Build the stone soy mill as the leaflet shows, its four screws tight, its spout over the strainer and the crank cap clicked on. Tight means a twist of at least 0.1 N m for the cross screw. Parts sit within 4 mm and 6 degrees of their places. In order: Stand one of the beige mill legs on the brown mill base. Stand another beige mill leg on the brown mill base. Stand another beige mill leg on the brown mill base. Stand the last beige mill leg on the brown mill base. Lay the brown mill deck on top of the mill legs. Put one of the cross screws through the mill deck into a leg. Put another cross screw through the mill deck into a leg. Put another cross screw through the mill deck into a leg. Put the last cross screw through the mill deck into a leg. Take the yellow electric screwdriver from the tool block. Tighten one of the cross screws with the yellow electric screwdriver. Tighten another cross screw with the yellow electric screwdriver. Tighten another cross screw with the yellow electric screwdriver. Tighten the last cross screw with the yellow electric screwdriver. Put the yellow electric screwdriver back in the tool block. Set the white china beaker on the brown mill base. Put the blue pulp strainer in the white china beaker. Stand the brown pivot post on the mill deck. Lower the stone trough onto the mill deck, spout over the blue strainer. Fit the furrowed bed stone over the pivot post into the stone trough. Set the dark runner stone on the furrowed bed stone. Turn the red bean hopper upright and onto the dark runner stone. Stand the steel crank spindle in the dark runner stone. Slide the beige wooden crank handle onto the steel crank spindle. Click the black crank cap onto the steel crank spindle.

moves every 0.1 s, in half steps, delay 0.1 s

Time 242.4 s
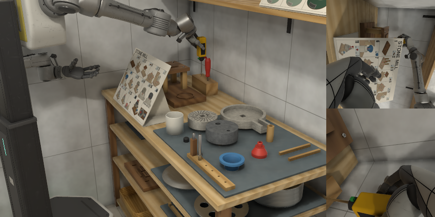C523 R551625766566573517472503596036t514523634i525574635m506575635r489574632e493571654 L405625703569450448428448454104t509510633i525388635m506387635r489387631e278615672

Rt506546481i497474491
Rt506546481
R496500498t506546481
R498508498t506546481
R498516500498500500500t506546481
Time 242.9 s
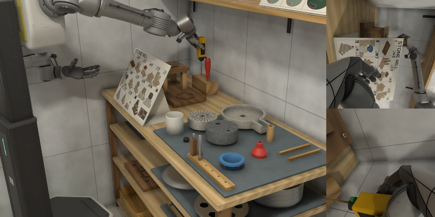C523 R551625767566573517472503596036t514523634i525574635m507575635r489574631e493571654 L405625703570450448428448454104t509510633i525388635m506387635r489387631e278615672

R498524498t506546481
R496532498t506546481
R496540496t506546481
R498554494t506546481i498475491m500487496
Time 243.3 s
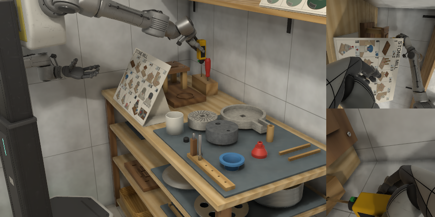C523 R551629767567572517472503596036t514522634i524574635m506575634r488574631e491573657 L405625703569450448428448454104t509510633i525388635m506387635r489387631e278615672

R501570494t506547481
R506556503t506546481
R502522500t506546481
R494504495t506546481r500493498
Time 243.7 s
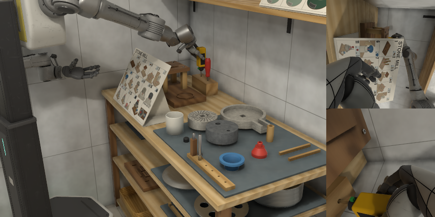C523 R551641767566573517472504596036t514522634i526574635m507575635r489574631e487577661 L406626703570451448428447454104t509510633i525388635m506387635r489387631e278615672

R491496493t506546481
Rt506546481
Rt506546482
Rt506546482
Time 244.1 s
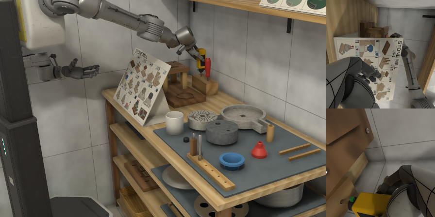C523 R551641767566573517472503596036t514522634i526574635m507575635r488574631e486578661 L405625702569450448428448454104t509510633i525388635m506387635r489387631e278615672

Rt506546481
Rt506546481
R496492494t506546481
Rt506546481
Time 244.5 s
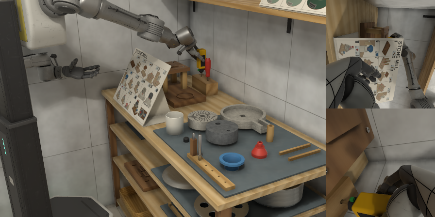C523 R551642767566573517472503596036t514522634i526574635m507575635r488574632e486578661 L405625703570450448428448454104t509510633i525388635m506387635r489387631e278615672

Rt506546481
Rt506546481
R498496496t506546481
R498498496500500500500t505541486i497478493m499488497r500494498
Rt502518497i499491498m500495499r500497499
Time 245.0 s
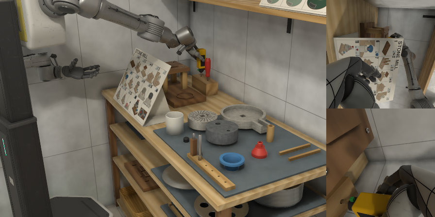C523 R551642767566573517472503596036t514522634i526574635m507575635r488574632e486578661 L405625703570450448428448454104t509510633i525388635m506387635r489387631e278615672

R496498496t500499500i501500500m501500500r500501500
Ri500501500m500501500
Ri500501500r500501500
Rt500500499i499501500m499501500r500501500
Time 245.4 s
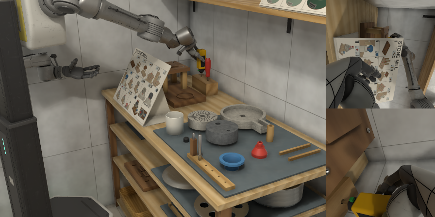C523 R551642767566573517472503596040t513520634i526575636m508576635r488575632e486578661 L405625703569450448428448454104t509510633i525388635m506387635r489387631e278615672

R498498498t500499500i500502500m500502500r500503500
Rt499495500i500506500m500507500r500506500
Rt499494500i500509500m500509500r500509500
Rt499494500i499510500m500511500r500510500
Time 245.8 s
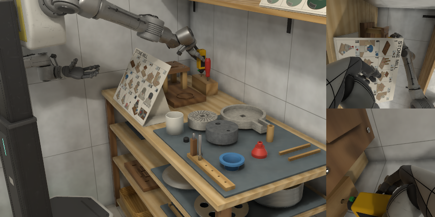C523 R551642767566573517472503596044t513518634i526578636m507579635r488578632e486578661 L405625703569450448428448454104t509510633i525388635m506387635r489387631e278615672

R496498496t499495500i499509500m500509500r500509500
R483484493t500498500i499505500m500505500
R467464489t500501500i500500499m499500500r500501500
R454448480t500499500i500502500m499501500r500503500
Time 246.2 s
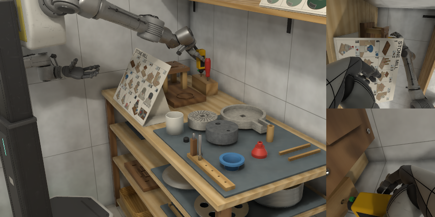C523 R549640766566573517472503596062t512512634i525590636m507591635r488590632e488579656 L405626703569450448428448454104t509510633i525388635m506387635r489387631e278615672

R445442470t499495500i500506500m500505500r500506500
R446442450496502502500t499491500i500510500m500509500r500509500
R448450428494506504500t498489500i500510500m500511500r500510500e539488416
R456460409493508507500t498489500i500511500m500511500r500511500e537486411
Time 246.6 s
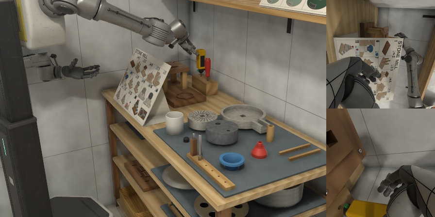C523 R540630760566573516472504596071t512508634i525595636m507595635r488595632e494580645 L405625703569450448428448454104t509510633i525388635m506387635r489387631e278615672

R468472400493508509500t499492500
R477480396491508511500
R483488391489510511500
R491494390489512511500
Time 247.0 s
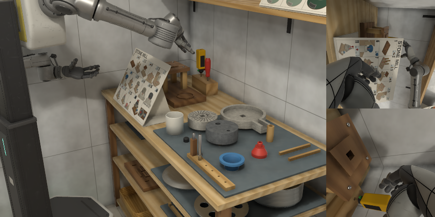C523 R532624741563577509477507597093t510497634i525606636m506605635r488606632e500577625 L405625702569451448428448454104t509510633i525388635m506387635r489387631e278615672

R499498392491512511500
R505502389491512513500
R507506389491512515500
R511508391493514515500
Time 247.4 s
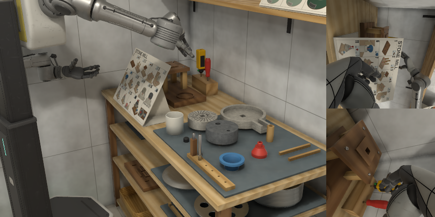C523 R532623715556583499485512598093t510496634i525606636m506606635r488606632e503573602 L405625702569451448428448454104t509510633i525388635m506387635r489387631e278615672

R515512392493514515500
R517514394493514515500
R519516392495514516500
R517518392498514518500e488460423
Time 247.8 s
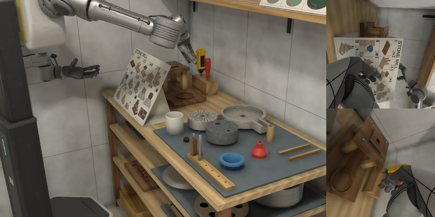C523 R535627692547588491493514599093t510496634i525606636m506606635r488606632e501567584 L405625702569451448428448454104t509510633i525388635m506387635r489387631e278615672

R515520394498512518500e486456425
R511522395500512518500
R505524395502514520500
R497522394504514522500
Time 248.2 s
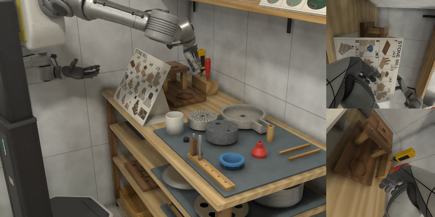C523 R537631672536592487499514599093t510496634i525606636m506606635r488606632e498561572 L406625702570451448428448454104t509510633i525388635m506387635r489387631e278615672

R487522395506510522500
R473522398508508519500
R461524399508508519500
R450524404508506519500
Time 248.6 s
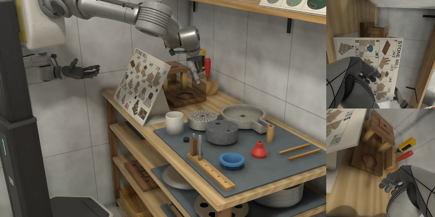C523 R533637647519598490506509599093t510496634i525606636m506606635r488606632e489548554 L406625702569451448428448454104t509510633i525388635m506387635r489387631e278615673

R442524410508506519500
R435526417509504517500
R431530421509502515500
R432536431507500511500
